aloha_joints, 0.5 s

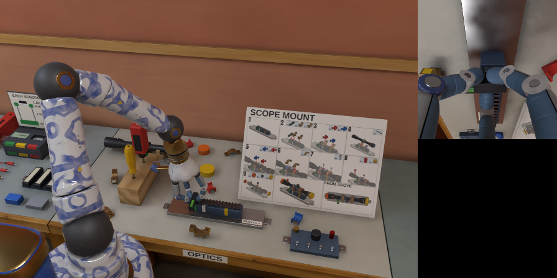R joints -41 29 -69 130 29 38 -16, 380 -151 66, 0 -19 -98, 86 -50 10, 13, tips 0 -13 146, 9 2 145, -19 10 147. Torso joints 487. Base. Camera -489 -423 915, 80 20 -57, 22 -98 -3
[-0.720, 0.502, -1.209, 2.267, 0.501, 0.656, -0.281, 0.09, 0.000, -0.013, 0.146, 0.009, 0.002, 0.145, -0.019, 0.010, 0.147, 0.487, 0.000, 0.000, 0.000]

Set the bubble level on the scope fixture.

[-0.704, 0.508, -1.190, 2.268, 0.511, 0.647, -0.288, 0.00, 0.000, -0.011, 0.145, 0.004, 0.002, 0.143, -0.010, 0.006, 0.144, 0.487, 0.000, 0.000, 0.000]
